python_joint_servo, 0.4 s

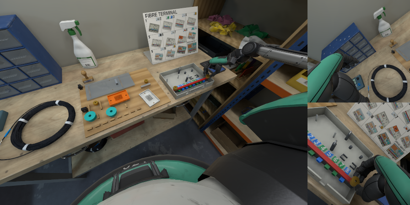R joints 53 90 -64 89 107 -41 -28, 465 -500 953, -1 0 -100, 95 31 -1, 9, tips 7 36 122, 24 63 125, 6 58 123, -10 40 61, -21 40 55. L joints 94 86 -41 117 89 -105 37, 362 377 1302, 0 -1 -100, -99 -16 0, 96, tips 15 12 123, 21 -106 124, 4 -106 125, -13 -107 122, -28 -104 102. Torso joints 319. Base. Head -18 52. Camera 95 -24 1364, 54 -19 -82, -30 -95 2
right.servo_j([0.920, 1.570, -1.122, 1.562, 1.866, -0.724, -0.486])
right.gripper.move(0.009)
right.move_thumb(0.007, 0.036, 0.122)
right.move_index(0.024, 0.063, 0.125)
right.move_middle(0.006, 0.058, 0.123)
right.move_ring(-0.010, 0.040, 0.061)
right.move_little(-0.021, 0.040, 0.055)
left.servo_j([1.633, 1.502, -0.714, 2.036, 1.552, -1.836, 0.639])
left.gripper.move(0.096)
left.move_thumb(0.015, 0.012, 0.123)
left.move_index(0.021, -0.106, 0.124)
left.move_middle(0.004, -0.106, 0.125)
left.move_ring(-0.013, -0.107, 0.122)
left.move_little(-0.028, -0.104, 0.102)
torso.move(0.319)
base.move(0.000, 0.000, 0.000)
head.move(-0.307, 0.906)

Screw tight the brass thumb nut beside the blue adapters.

right.servo_j([0.888, 1.620, -1.120, 1.727, 1.410, -0.644, 0.255])
right.gripper.move(0.022)
right.move_thumb(0.021, 0.027, 0.125)
right.move_index(0.023, 0.062, 0.125)
right.move_middle(0.007, 0.066, 0.126)
right.move_ring(-0.010, 0.040, 0.065)
right.move_little(-0.021, 0.040, 0.060)
left.servo_j([1.633, 1.499, -0.714, 2.036, 1.550, -1.838, 0.641])
